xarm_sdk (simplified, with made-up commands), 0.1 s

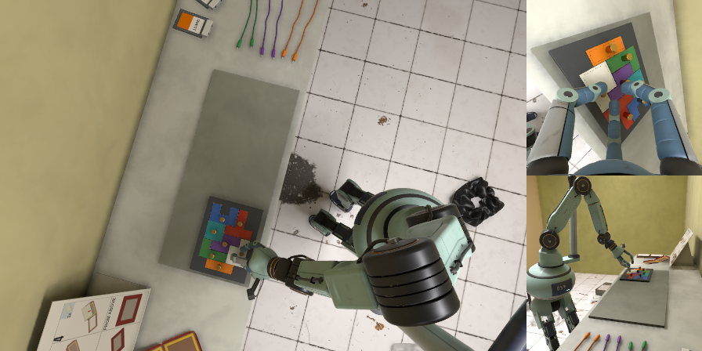R 290 399 77, 55 39 -74, 80 -49 34, 25, tips 0 -20 147, 17 10 146, -18 11 147. Camera 342 231 1023, 7 -7 -100, -75 -66 0
arm.set_servo_cartesian([289.7, 398.6, 77.3, 155.4, -35.9, 73.7])
arm.set_gripper_position(148)
arm.move_thumb(0.0, -20.2, 146.8)
arm.move_index(17.3, 9.7, 146.4)
arm.move_middle(-18.2, 10.6, 146.9)

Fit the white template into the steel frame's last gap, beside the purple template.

arm.set_servo_cartesian([285.1, 395.9, 113.8, 155.4, -35.9, 73.6])
arm.set_gripper_position(146)
arm.move_thumb(0.0, -19.6, 146.3)
arm.move_index(17.4, 9.8, 146.3)
arm.move_middle(-17.8, 10.6, 146.9)
